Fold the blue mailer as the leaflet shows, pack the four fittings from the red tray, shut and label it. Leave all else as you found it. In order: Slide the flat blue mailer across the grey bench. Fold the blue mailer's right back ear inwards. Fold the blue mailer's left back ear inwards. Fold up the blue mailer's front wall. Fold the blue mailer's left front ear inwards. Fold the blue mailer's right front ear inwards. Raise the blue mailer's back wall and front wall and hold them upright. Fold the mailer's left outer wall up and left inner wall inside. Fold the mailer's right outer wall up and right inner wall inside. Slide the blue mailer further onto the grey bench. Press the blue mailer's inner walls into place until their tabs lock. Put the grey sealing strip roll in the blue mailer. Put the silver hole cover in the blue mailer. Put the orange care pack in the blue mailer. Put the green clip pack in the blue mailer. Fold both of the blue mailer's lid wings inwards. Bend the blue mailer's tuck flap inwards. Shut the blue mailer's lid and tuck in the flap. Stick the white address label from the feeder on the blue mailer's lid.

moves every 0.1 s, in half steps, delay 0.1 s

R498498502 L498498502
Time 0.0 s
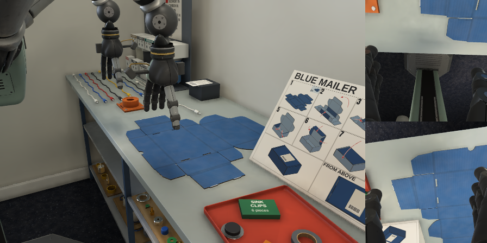C522 R488568436500600500456500590126t500425645i523574647m500574647r477574647e453470375 L439567516500600500543500410126t500576645i523426647m500426647r477426647e395472573

R498494502 L498494502
R498482500e501484504 L496482501e502484500
R496464499e504466503 L496466499e502468500
R496452501e501456504 L498454500e502458500
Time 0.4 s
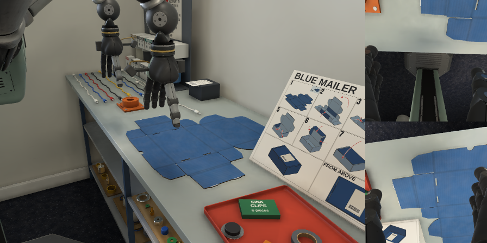C522 R488565436500600500456500590126t500425645i523574647m500574647r477574647e453468375 L439564517499600500543500410126t500576645i523426647m500426647r477426647e395471573

R496448501e499456504 L496450501e498458500
R498450502e499456504 L498450502e498458500
R498458500e503460505 L498460502e502462500
R498460500e503460505 L498462500e502462498
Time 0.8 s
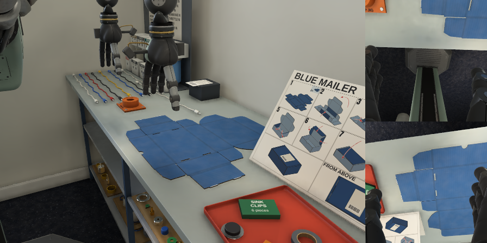C522 R488555437500600500456500590126t500425645i523574647m500574647r477574647e453458375 L439553517500600500543500410126t500576645i523426647m500426647r477426647e394461573

R498460502e503462505 L498462500e502462500
R498458502e503460505 L496458499e500462500
R496462499e503462505 L496460501e502462500
R496472499e507464505 L496472501e506468501
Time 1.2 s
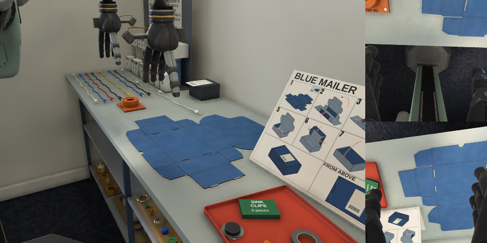C522 R488546437500600500456500590126t500425645i523574647m500574647r477574647e453450375 L439545516500600500543500410126t500576645i523426647m500426647r477426647e394452573

R496486501e507480505 L498488502e506484501
R498496502
hold
hold
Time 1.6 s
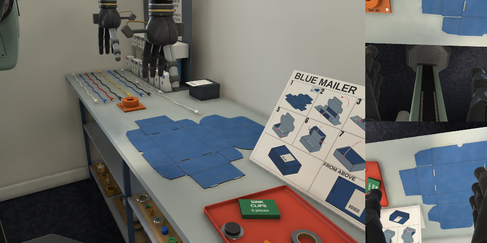C522 R488544436500600500456500590126t500425645i523574647m500574647r477574647e453445375 L439543517499600500543500410126t500576645i523426647m500426647r477426647e395448573

hold
hold
B497494500
B492484501
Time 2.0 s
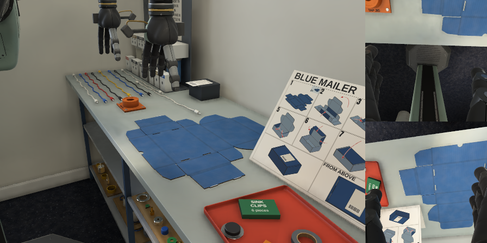C522 R488544436500600500456500590126t500425645i523574647m500574647r477574647e453445375 L439543516500600500543500410126t500576645i523426647m500426647r477426647e395448573

B487472502
B482462503
B478454503
B474448503
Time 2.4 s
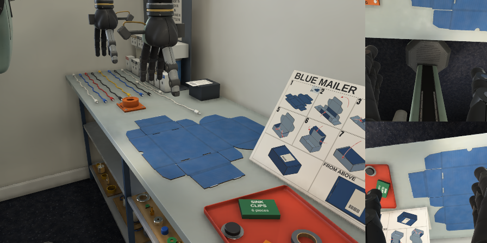C522 R488544423500600499455501589126t500425645i523574647m500574647r477574647e454445363 L439543503500600499544499410126t500576645i523426647m500426647r477426647e394448561

B473445503
B473444504
B474446504
B476449503
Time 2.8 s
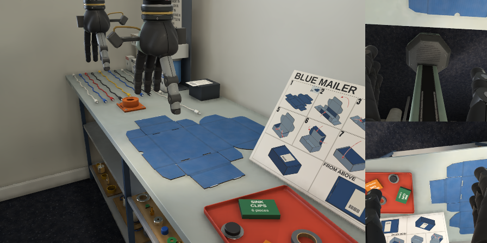C522 R489544396500600500454500589126t500425645i523574647m500574647r477574647e455445338 L439542476500600500545500411126t500576645i523426647m500426647r477426647e393448535

B479455503
B483465502
B488475501
L495500507 B493486501
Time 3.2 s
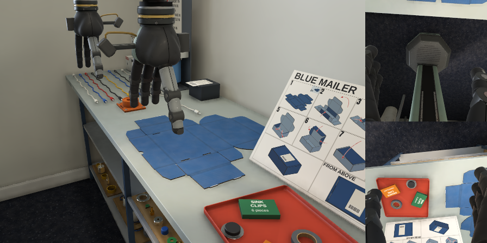C522 R490544377500600500453500588126t500425645i523574647m500574647r477574647e456445317 L439542456500600500546500411126t500576645i523426647m500426647r477426647e393448514

hold
hold
hold
hold
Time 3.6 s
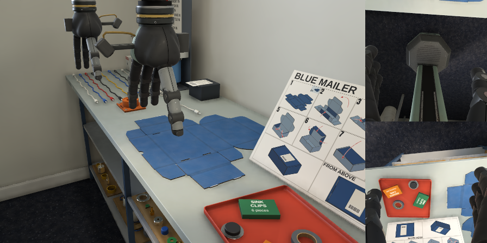C522 R490544376500600499453500588126t500425645i523574647m500574647r477574647e457445314 L439543455500600499546500411126t500576645i523426647m500426647r477426647e392448510

hold
hold
hold
hold
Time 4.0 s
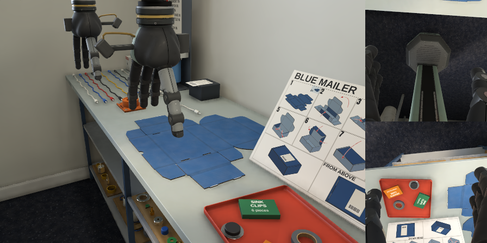C522 R490544375500600500453500588126t500425645i523574647m500574647r477574647e456445313 L439542454500600500546500411126t500576645i523426647m500426647r477426647e393448509

hold
hold
E507500
E527499
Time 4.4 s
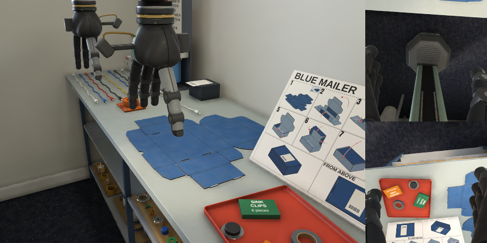C522 R490544376500600500453500588126t500425645i523574647m500574647r477574647e456445313 L439543454500600499546500411126t500576645i523426647m500426647r477426647e393448510

E552499
E567498
E560498
hold
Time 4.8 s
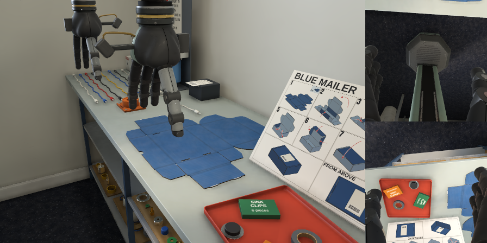C522 R490544375500600500453500588126t500425645i523574647m500574647r477574647e456445313 L439543454500600500546500411126t500576645i523426647m500426647r477426647e393448509

hold
hold
hold
hold
hold
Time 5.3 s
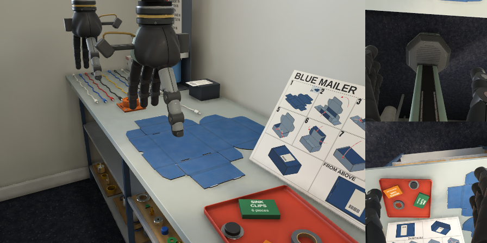C522 R490544375500600500453500588126t500425645i523574647m500574647r477574647e456445313 L439543454500600500546500411126t500576645i523426647m500426647r477426647e393448509

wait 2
R499498497
R504496493503504499500
R510494489504506497500
R515492483505508496500e492502485
R518492478506510497500e487504477
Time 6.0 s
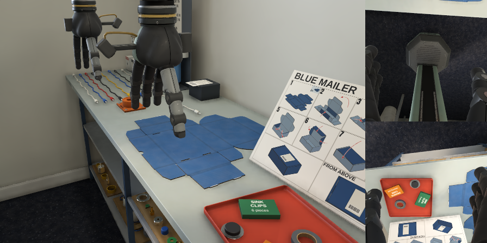C522 R491543374501600501455499589126t500425645i523574647m500574647r477574647e456446311 L439543454500600500546500411126t500576645i523426647m500426647r477426647e393448509

R521492473509512496500e485508472
R526494468510514494500e482512466
R528494463512516495500e481516463
R531496458512518495500e479522458
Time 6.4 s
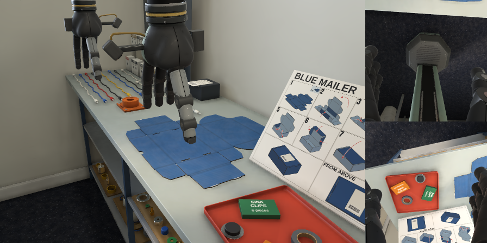C522 R497542368504600508464494593126t500425645i523574647m500574647r477574647e452448304 L439543454500600499546500411126t500576645i523426647m500426647r477426647e393448510

R532498456514520494500e478528455
R530504455516520495500e477534452
R530508455517520493500e477542452
R528516458519520494500e477550452
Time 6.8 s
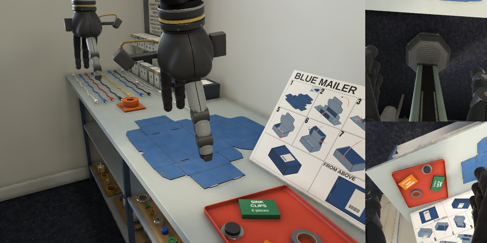C522 R505542359510598518477484596126t500425645i523574647m500574647r477574647e446454293 L439543454500600499546500411126t500576645i523426647m500426647r477426647e393448510

R527522462520520497500e480554456
R526530468520518497500e484560460
R524538476522516498500
R520544488521516499500
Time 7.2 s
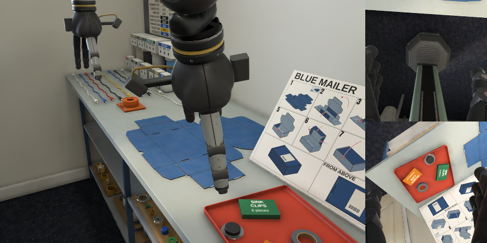C522 R512547350516594532491470595126t500425645i523574647m500574647r477574647e441467283 L439543454500600499546500411126t500576645i523426647m500426647r477426647e393448510

R518552500521514499500e499582477
R517558515521510499500e506586485
R516560533520506501500e516586495
R515562549520504501500e527590505
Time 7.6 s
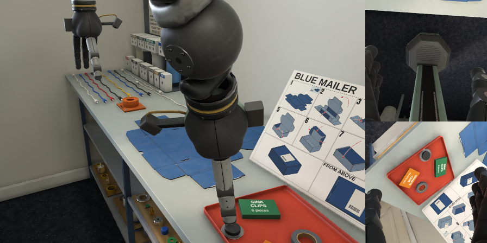C522 R517558350520587545500454589126t500425645i523574647m500574647r477574647e441484278 L439543454500600500546500411126t500576645i523426647m500426647r477426647e393448510

R512562563518502500500e529590513
R511556578516498499500e536582526
R508552592513494500500e541574537
R507542603512492499500e549558545
